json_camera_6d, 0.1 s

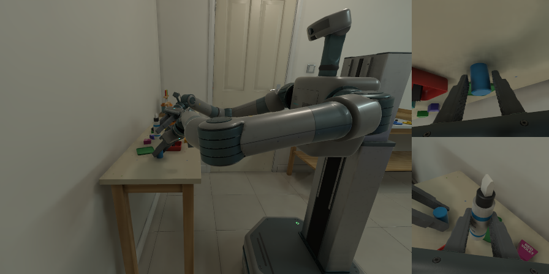R -254 -35 945, -60 67 -44, -73 -23 65, 31. L -223 72 881, -62 56 55, -49 27 -83, 43. Base. Camera 377, 2 -95 -32
{"right": {"position": [-0.254, -0.035, 0.945], "rotation": [-0.335, -0.704, -0.626, -0.728, -0.227, 0.646], "gripper": 0.031}, "left": {"position": [-0.223, 0.072, 0.881], "rotation": [0.611, 0.784, -0.106, -0.489, 0.269, -0.830], "gripper": 0.043}, "base": [0.000, 0.000, 0.000]}

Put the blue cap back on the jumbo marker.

{"right": {"position": [-0.254, -0.035, 0.946], "rotation": [-0.335, -0.704, -0.625, -0.728, -0.227, 0.646], "gripper": 0.000}, "left": {"position": [-0.223, 0.072, 0.881], "rotation": [0.609, 0.786, -0.106, -0.489, 0.267, -0.830], "gripper": 0.017}, "base": [0.000, 0.000, 0.000]}
